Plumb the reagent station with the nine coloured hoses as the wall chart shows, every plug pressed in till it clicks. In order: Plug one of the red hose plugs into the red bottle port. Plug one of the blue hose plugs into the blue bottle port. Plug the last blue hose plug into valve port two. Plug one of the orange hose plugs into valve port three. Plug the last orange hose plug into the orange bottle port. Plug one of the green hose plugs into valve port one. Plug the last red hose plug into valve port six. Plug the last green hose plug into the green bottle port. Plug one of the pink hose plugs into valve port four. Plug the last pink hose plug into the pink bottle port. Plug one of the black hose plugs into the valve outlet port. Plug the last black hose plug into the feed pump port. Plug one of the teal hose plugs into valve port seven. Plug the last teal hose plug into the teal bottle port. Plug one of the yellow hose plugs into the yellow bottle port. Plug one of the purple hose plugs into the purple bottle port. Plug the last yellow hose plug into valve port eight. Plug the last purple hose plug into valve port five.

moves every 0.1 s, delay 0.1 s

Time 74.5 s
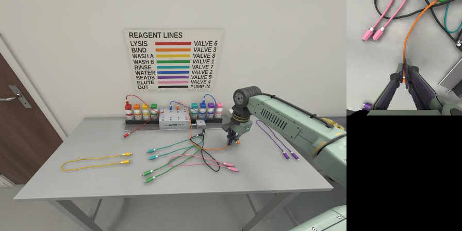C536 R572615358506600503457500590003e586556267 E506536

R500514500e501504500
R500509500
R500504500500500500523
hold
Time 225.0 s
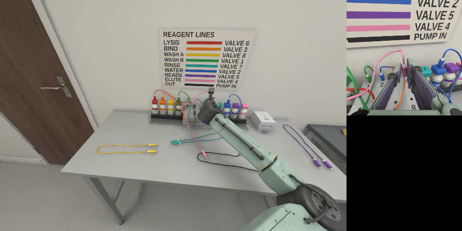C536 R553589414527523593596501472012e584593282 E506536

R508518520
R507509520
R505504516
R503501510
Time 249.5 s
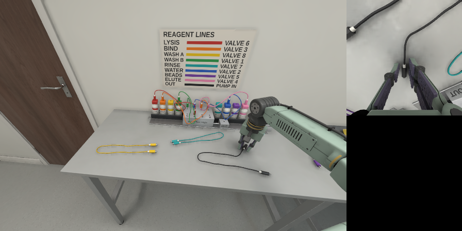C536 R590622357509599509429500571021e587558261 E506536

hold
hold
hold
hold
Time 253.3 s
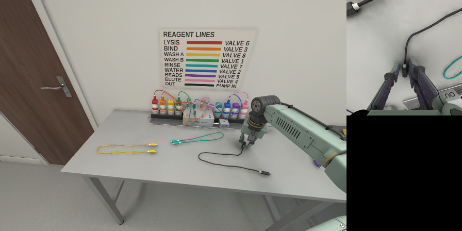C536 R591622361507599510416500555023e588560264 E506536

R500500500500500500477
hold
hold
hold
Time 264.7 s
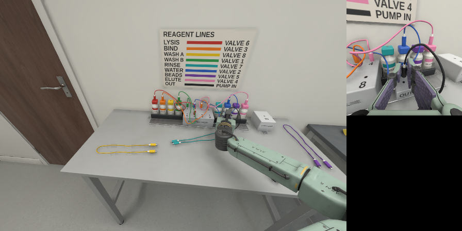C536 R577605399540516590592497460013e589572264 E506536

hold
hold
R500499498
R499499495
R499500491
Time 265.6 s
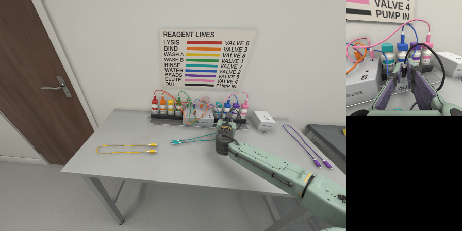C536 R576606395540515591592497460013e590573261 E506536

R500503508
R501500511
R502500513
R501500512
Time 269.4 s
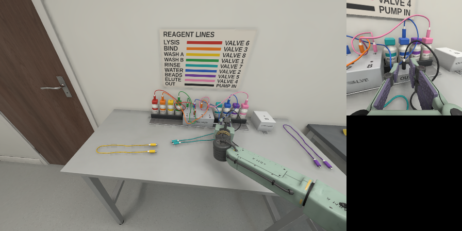C536 R572609389540516590592497460025e591575259 E506536

R492495475487500505500
R493494474482500507500
R493492474479500509500e488446483
R493493474479501510520e489460483
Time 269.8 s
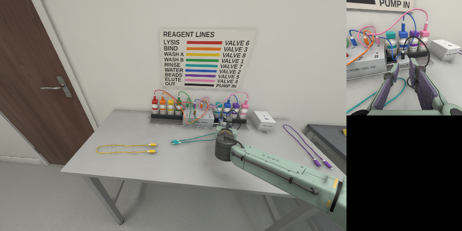C536 R569607378538536585592497461025e589560252 E506536

R493492475480503513500e492476485
R494492477484506516500e498495487
R497492480491512521500e504512489
R500492482497519526500
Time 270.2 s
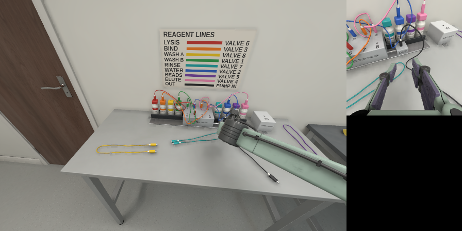C536 R566604368532562571589505455043e586550245 E506536

R503492484501525529500
R505493486503528529500
R507494486504531529500
R508494487504531527500e502508495
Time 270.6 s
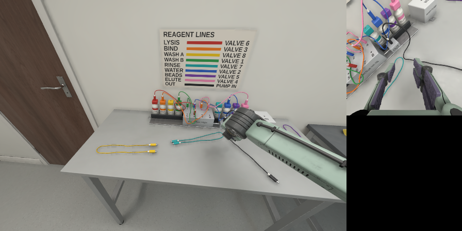C536 R568601361529573562560537429045e588556241 E506536

R508494486503532527500e501504495
R508494486503532526500e500502496
R509494487503533525500e500502496
R509495487503534524500e500502497
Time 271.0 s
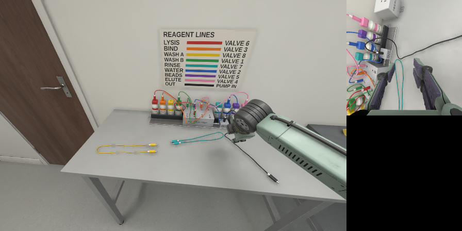C536 R571598355526580554504555417045e588558239 E506536

R509495487502534523500e500501497
R510496486502535522500e500500496
R510496486502535521500e499498497
R510496487501536520500e499495497
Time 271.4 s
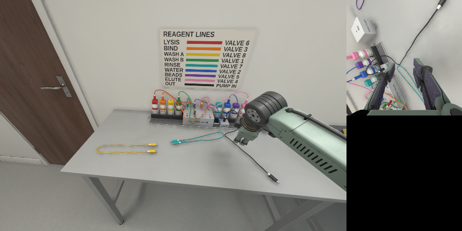C536 R575596349523586545448550431045e588559237 E506536

R510496487501537519500e498493498
R510497487501537518500e498494497
R510497487501537517500e498494497
R510497486500538517500e498493497
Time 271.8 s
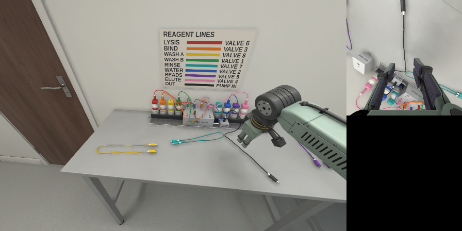C536 R579595344520591536410531471045e588557236 E506536

R511498486500539516500e497491497
R511499486500539514500e497492497
R511499487499539513500e497491498
R510500487499539513500e496489499
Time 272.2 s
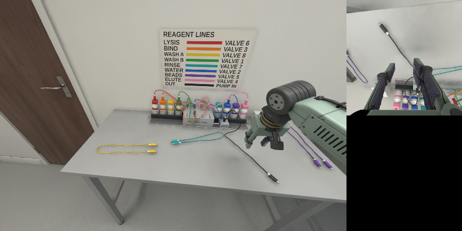C536 R583594338517595526404510526045e586554234 E506536

R510502487499539512500e496490498
R511502487498540510500e496490498
R511503487498541509500e497491500
R511505488498541508500e502504502
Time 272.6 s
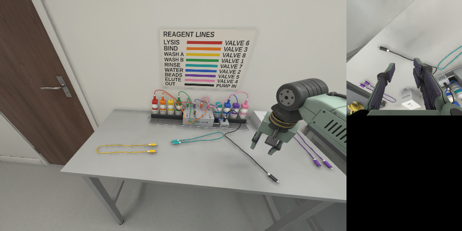C536 R587594332513598516433497574045e585550234 E506536

R510508488497541507500e503507503
R509510490497540506500e501501504
R507511491497540505500e498493504
R505512493497538504500
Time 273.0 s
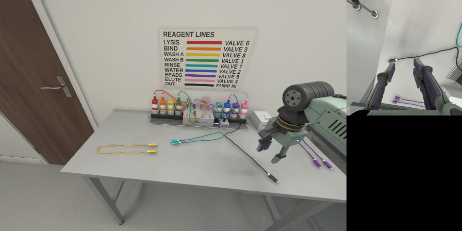C536 R591598328510599506485496599045e585550235 E506536

R503513495497532503500
R502512497498523502500
R501508498499514501500
R501504499
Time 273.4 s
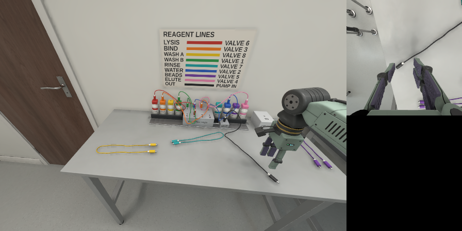C536 R592603326507600499526500597045e585549236 E506536

R500501500500501500500
hold
R500500500
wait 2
R500500500500501500500
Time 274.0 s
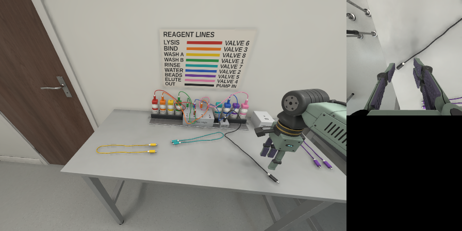C536 R593604326507600498528500596045e585549237 E506536

R501500499500504500500
R504500498500510500500
R507501497500517500500e498495500
R510504496500526501500e501502501
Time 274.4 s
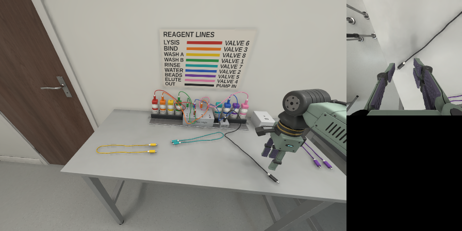C536 R594604325506600498538500593045e585549236 E506536

R512507495499533501500e504510500
R512511495499536500500
R509514496499534499500
R506514497500528499500
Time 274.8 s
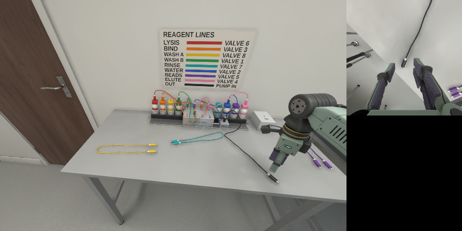C536 R598607323504600494575501566045e586551237 E506536

R504512498500520500500
R502507499500510500500
R501503499500504500500
hold
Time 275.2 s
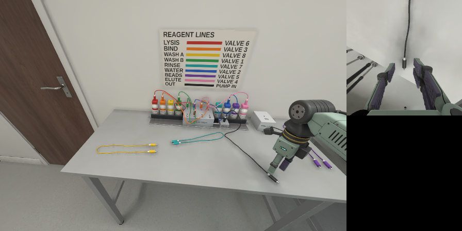C536 R599611322503600493589500546045e586552237 E506536

hold
hold
R500502500500500500478
R500504500
R499510501500501499500
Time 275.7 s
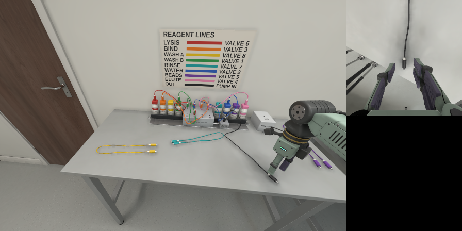C536 R600612322503600494589500545044e586552237 E506536

R499516501e501503500
R499520501
R501518500500501500500
R500515500
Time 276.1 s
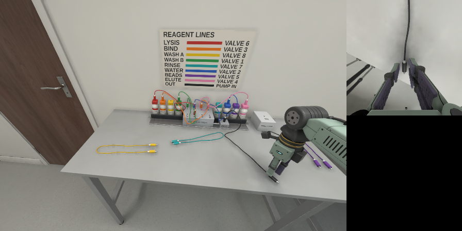C536 R599617322504600493590500545023e587554237 E506536

R500511500
R500507500
R500503500
R500501500
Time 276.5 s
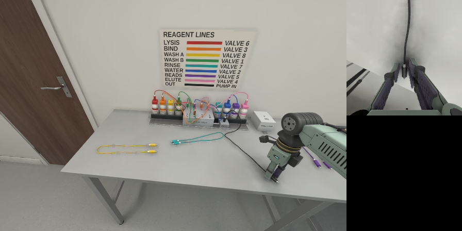C536 R600622322503600493590500544023e588557237 E506536

hold
R500500500500500500477
hold
hold
hold
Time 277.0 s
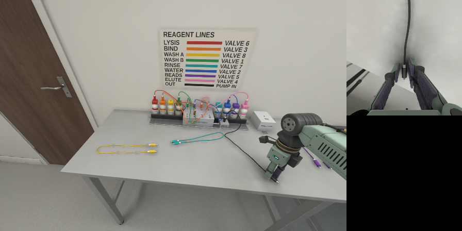C536 R600623322504600493590500544019e588557237 E506536

hold
hold
R500499500
R500497500
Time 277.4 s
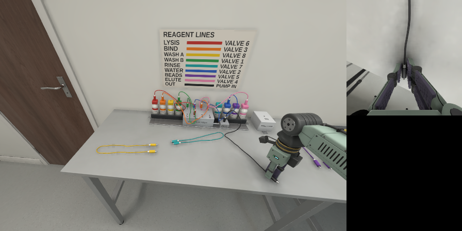C536 R600623322504600493590500544013e588557237 E506536

R500491500
R500483500
R500477500e496488499
R500475500e495486500
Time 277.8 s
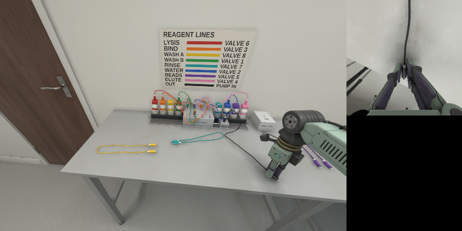C536 R599619322504600493590500544013e587555237 E506536

R500478500
R500487500
R500495500
R500499500
